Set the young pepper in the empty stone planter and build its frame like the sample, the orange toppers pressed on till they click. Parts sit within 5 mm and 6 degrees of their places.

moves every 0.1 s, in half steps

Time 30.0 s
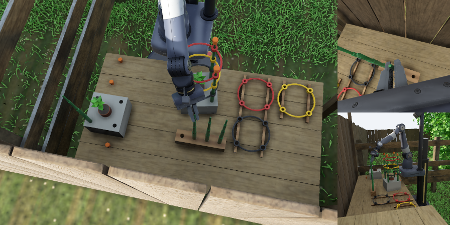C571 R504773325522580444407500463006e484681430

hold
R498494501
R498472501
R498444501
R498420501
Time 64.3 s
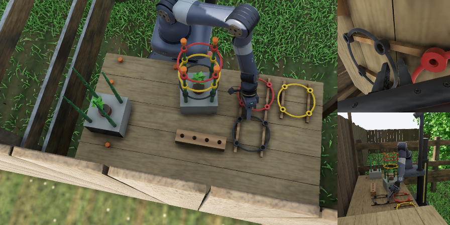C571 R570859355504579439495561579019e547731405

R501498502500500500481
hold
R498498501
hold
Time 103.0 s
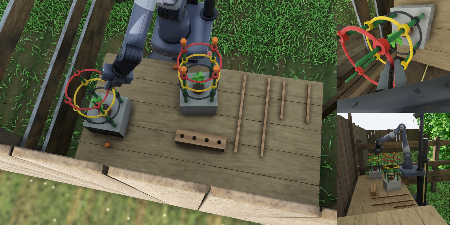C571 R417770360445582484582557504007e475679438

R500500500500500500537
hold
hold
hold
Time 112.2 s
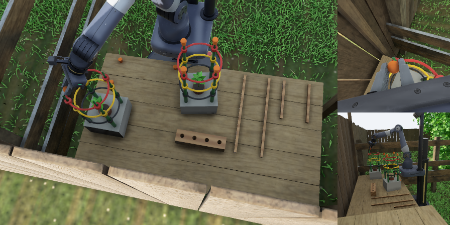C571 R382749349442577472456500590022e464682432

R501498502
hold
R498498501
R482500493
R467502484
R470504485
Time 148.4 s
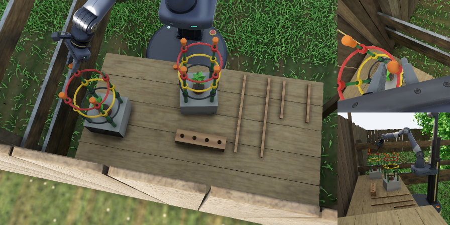C571 R383755376450580468447501585037e462690462

hold
hold
hold
R504486505
R512462508
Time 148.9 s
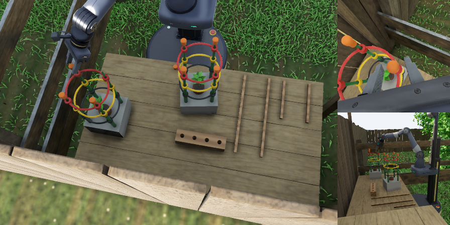C571 R383754376450580468447501585044e462690462

R533452521499502503500
R555462538502506504500
R575486549504508505500
R581518553506508504500
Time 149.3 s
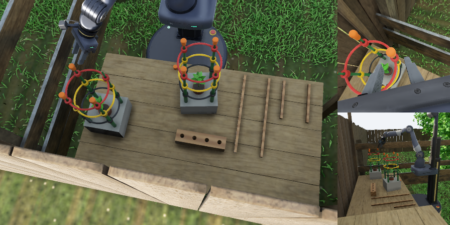C571 R394747383447579470450499586044e471684470

R581544549505506502500
R577560544505504502500
R573568541507504501500
R571574535507504501500
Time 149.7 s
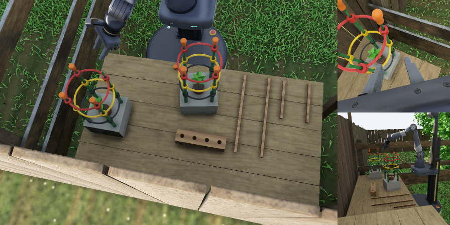C571 R410759393444579476453494588044e479680478

R570578534
R568578533504500500500
R565576531
R567578531503498501500
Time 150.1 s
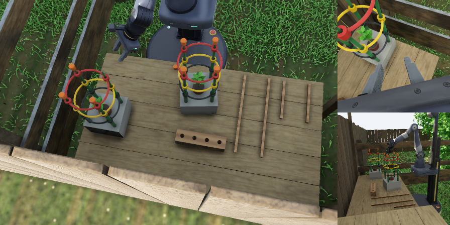C571 R425776400443579479454491588044e482680478

R567576531503498501500
R566578533503496501500
R566578533500494500500
R568578533500494500500
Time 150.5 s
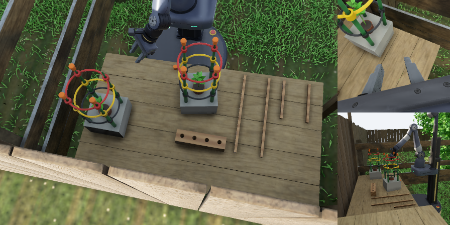C571 R440793407443579478451489586044e485681473

R568576534500494500500
R567576535500492500500
R567576537499490498500
R567576537498488496500
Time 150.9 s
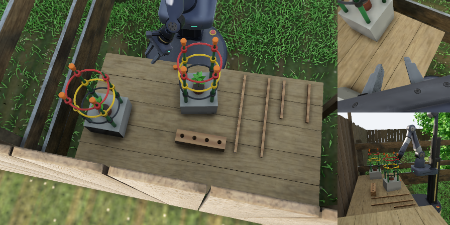C571 R455810415444579474446488583044e489685462

R567574537497488497500
R567576537497486497500
R565576538498484494500
R565578538497484493500
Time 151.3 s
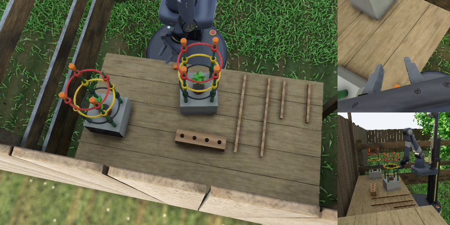C571 R469826423448579467437491577044e498695446

R559574532494484492500
R553574528492482490500
R541568520492486490500
R525558509494490492500
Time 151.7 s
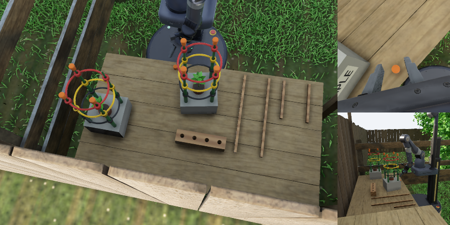C571 R480842430457580458428497569044e513714429

R510538502496494495500
R503516501
hold
hold
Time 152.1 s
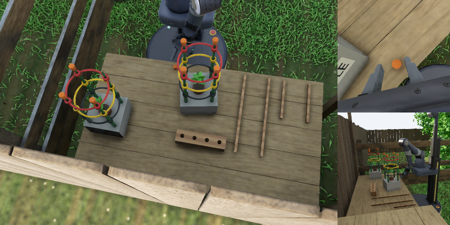C571 R482847430460580456426500567044e515722425

hold
R498500501
R498502501
R493518499500498500500
R490536496
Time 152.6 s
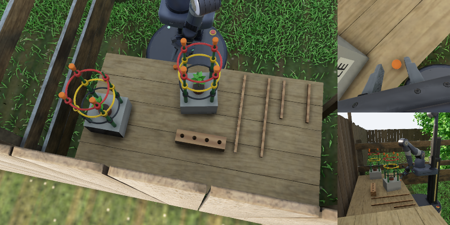C571 R481849430460580455426500567044e514724423

R489544494
R491542495
R492534497
R494526496
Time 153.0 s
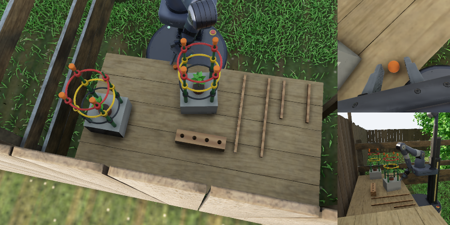C571 R479858428460580455425500567044e512735417

hold
R498504501
hold
hold
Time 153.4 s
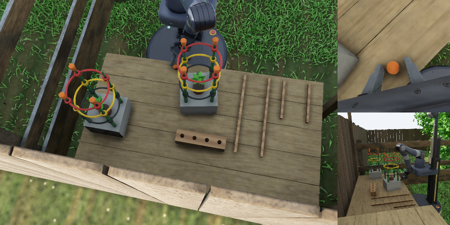C571 R479859428460580455425500567044e511737416

hold
hold
hold
R498500501
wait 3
R500500500500500500460
R500500500500500500460
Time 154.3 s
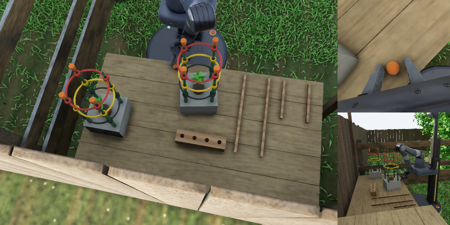C571 R479859428460580455425500567040e511737416

R498498501500500500460
hold
hold
hold
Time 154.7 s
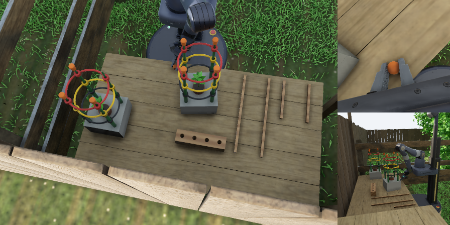C571 R479859428460580455425500567022e511737416

R497486499500502500500
R494460496502506499500
R486436486502512499500
R474418474501518502500
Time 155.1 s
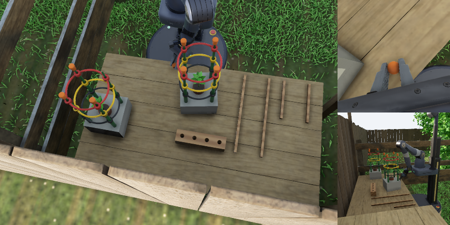C571 R477852426458581458429499570022e508725421

R464412465501522502500
R456410457500522500500
R453412455498518501500
R450412453498516501500
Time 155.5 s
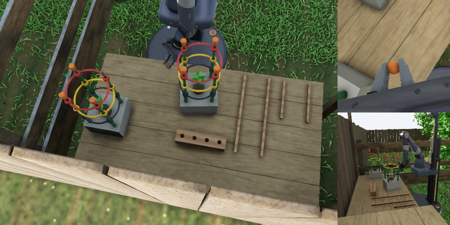C571 R469833417452580465440499580022e496701438

R450414453500512500500
R449414454500510500500
R449412454499508503500
R450414458
